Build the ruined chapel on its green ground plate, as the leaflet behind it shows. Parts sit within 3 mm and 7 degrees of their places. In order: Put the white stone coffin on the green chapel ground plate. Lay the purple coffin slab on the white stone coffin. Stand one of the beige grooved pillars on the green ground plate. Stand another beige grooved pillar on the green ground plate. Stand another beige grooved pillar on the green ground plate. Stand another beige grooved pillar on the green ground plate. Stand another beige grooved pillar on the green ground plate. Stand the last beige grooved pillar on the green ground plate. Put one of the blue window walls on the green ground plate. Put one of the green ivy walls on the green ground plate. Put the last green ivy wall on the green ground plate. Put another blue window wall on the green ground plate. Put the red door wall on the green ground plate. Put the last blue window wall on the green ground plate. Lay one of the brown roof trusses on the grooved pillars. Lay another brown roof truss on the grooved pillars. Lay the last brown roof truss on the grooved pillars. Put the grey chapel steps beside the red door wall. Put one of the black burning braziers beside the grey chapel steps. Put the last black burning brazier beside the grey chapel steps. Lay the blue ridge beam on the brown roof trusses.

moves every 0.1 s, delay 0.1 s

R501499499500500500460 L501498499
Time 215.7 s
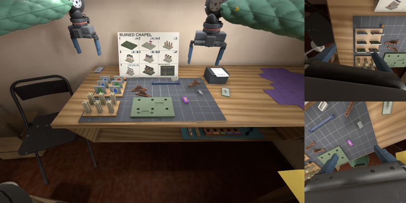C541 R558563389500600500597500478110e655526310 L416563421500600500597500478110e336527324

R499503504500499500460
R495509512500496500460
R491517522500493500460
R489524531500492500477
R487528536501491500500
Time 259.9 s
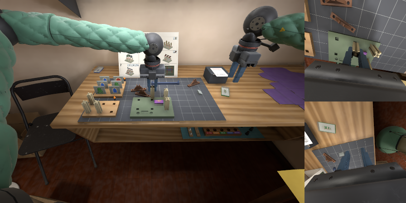C541 R590575374500600500501500400034e676535283 L500595382500600501600500500019e377519359

hold
hold
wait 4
L500499500
L500501500
L500503499
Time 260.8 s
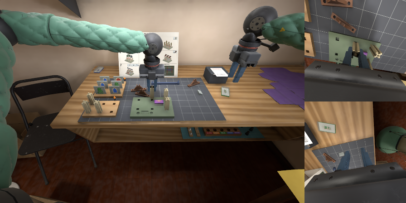C541 R590575374500600500501500400034e676535283 L500595382500600501600500500019e377520359

L500505499
L499505499
L499506499
L499505499
L500504499
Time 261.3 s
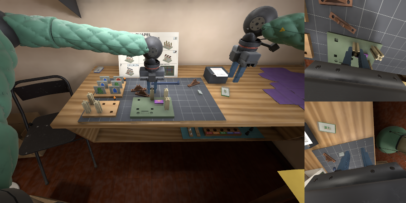C541 R590575374500600500501500400034e676535283 L500599382500600501600500500019e377521359

L500502499
hold
hold
L499500500500500500511
hold
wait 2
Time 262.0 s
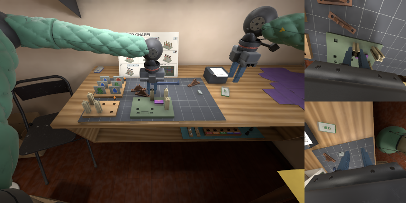C541 R590575374500600500501500400034e676535283 L500600382500600501600500500025e377522360

L500492499
L500481498
L495470497e497489495
L486464494e489488490
L474469490500500500506e478492484
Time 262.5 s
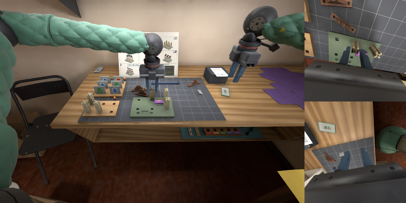C541 R590575374500600500501500400034e676535283 L499593382500600501600500500030e376519358

L461482486
L452494484
L449499483
L450501483e458515470
L452501482e459515468
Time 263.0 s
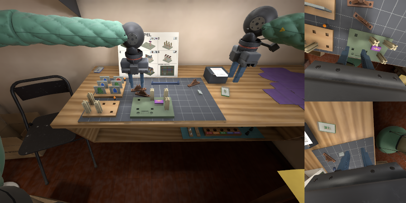C541 R590575374500600500501500400034e676535283 L479585375500600501600500500036e357520345

L451501482e460516465
L451501482
L451501482
L451501482
L453502483
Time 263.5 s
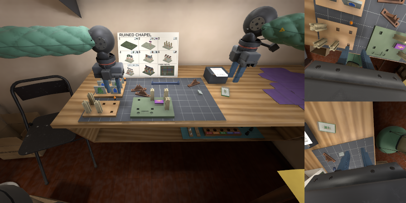C540 R590575374500600500501500400034e676535283 L454587367501600501600499500036e335530325

L459503485
L471505488
L486509493
L498508498
L501504500
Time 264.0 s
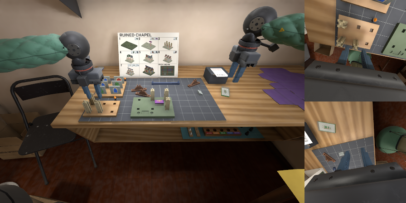C540 R590574374501600500501500400034e677535284 L436590361501600501600499500036e322541307

hold
hold
hold
hold
hold
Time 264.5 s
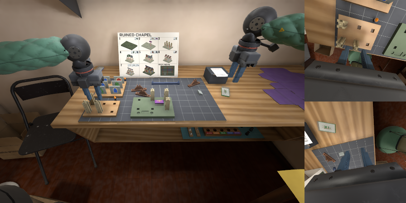C540 R590575374501600500501500400034e677535283 L436591361500600501600500500036e322542307

hold
hold
L502498499
hold
L502498499
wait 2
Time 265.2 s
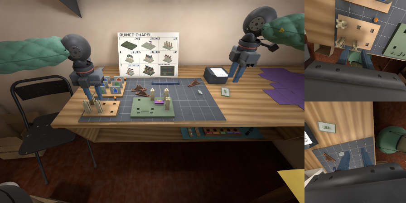C540 R590575374501600500501500400034e677535283 L436591361500600501600500500036e322541308

hold
L501510498499500500500e503498505
L501520497e503500505
L501522498
L500516499500499500500
L500508499
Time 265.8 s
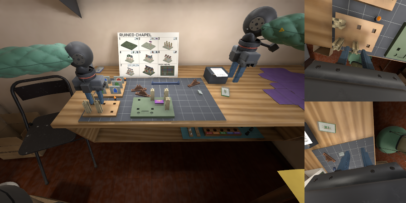C540 R590575374501600500501500400034e677535283 L437598360500600500600500500036e322542308

hold
hold
L501498498500500500464
hold
hold
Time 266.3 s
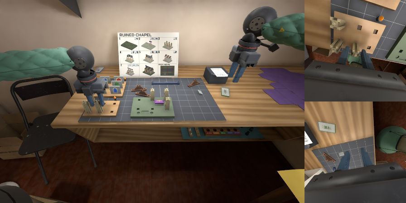C540 R590575374501600500501500400034e677535283 L437600360500600499600500501030e322543308

hold
hold
hold
L501487499
L505476500
L520472500
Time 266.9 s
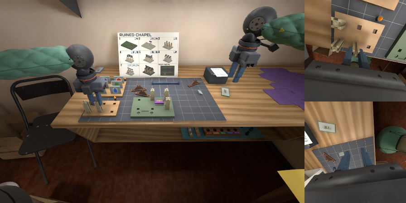C540 R590575374501600500501500400034e677535283 L437597360500600499600500501019e322542308

L537477501
L548486503e535470547
L552494503500501500500e540471549
L553498502e542475548
L553500501e546479547
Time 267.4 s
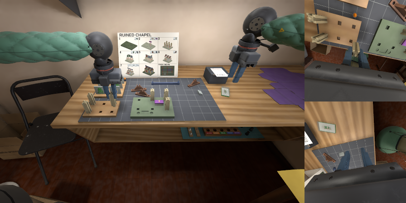C540 R590575374500600500501500400034e676535283 L458590362500600499600500500019e335530325

L553500502e548481545
L553500502e550484543
L552501502e551488540
L552501502e551489537
L547503502e547493532
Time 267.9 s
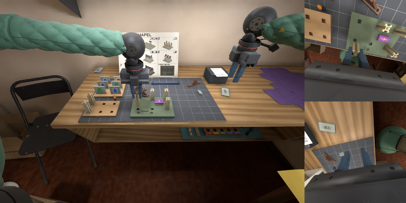C541 R590575374500600500501500400034e676535283 L485591363500600499600501500019e359520347

L540505502e543496527
L525507501
L511508500
L503505499
hold
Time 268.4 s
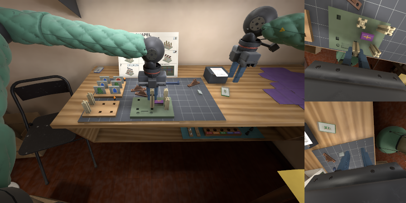C541 R590575374500600500501500400034e676535283 L500595364500600499600500500019e376517357

L499499499
hold
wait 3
L497499499
hold
hold
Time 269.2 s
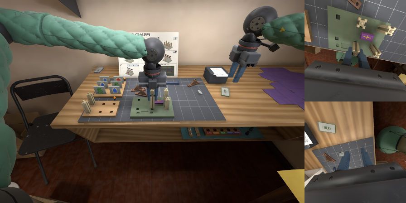C541 R590575374500600500501500400034e676535283 L500595364500600499600500500019e376518358

hold
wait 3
L499500499
L500503499
L500505500
L500506500
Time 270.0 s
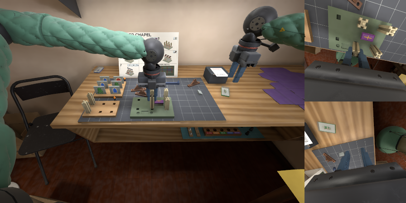C541 R590575374500600500501500400034e676535283 L500596364500600499600500500019e376518358

L499505499
L499503499
L499503499
L499504499
hold
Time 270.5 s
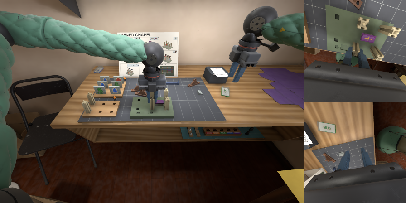C541 R590575374500600500501500400034e676535283 L500599364500600499600500500019e376520358

hold
hold
L499500499500500500511
hold
hold
hold
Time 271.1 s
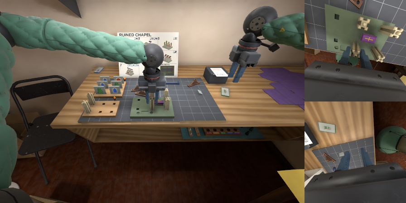C541 R590575374500600500501500400034e676535283 L500600364500600499600500500030e376520359

L500491499
L500478499e501491498
L492468500e493489492
L480464502e479491485
L464471504500500499506e467500478
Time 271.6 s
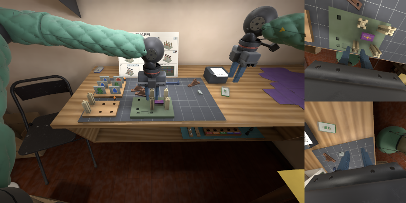C541 R590575374500600500501500400034e676535283 L499593364500600499600500500030e374517356

L451484506e455509472
L442496507500500500500e452518469
L442500508e454521468
L443501508e458521467
L443501507e460522465
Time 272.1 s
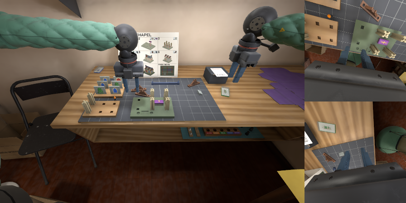C541 R590575374500600500501500400034e676535283 L475586368501600500600499500036e351521340

L443501506e462521463
L444501506
L443500507
L443501507
L447501507
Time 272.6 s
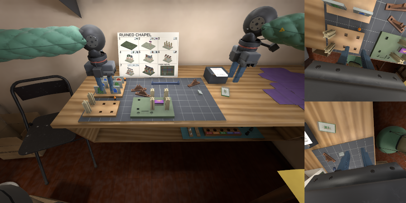C540 R590575374500600500501500400034e677535283 L444587372501600499600499500036e329534319

L450502507
L463505505
L481509501
L494509500e500500500
hold
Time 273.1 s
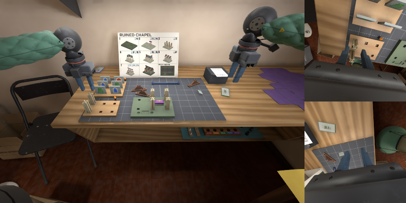C540 R591574374501600500501500400034e677535283 L423590375501600499600499500036e320544303

L501499499501500501500
hold
hold
hold
hold
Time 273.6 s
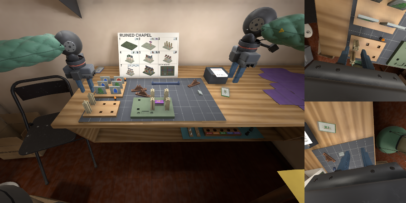C540 R590575374501600500501500400034e677535283 L422592375500600500600500500036e319544303

hold
hold
L502498499
hold
L502498499
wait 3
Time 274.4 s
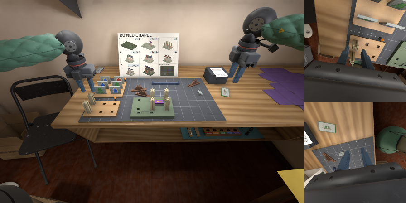C540 R590575374501600500501500400034e677535283 L423592375500600500600500500036e319544303

L501510498
L501520497
L500522498
L500515499
L501508499
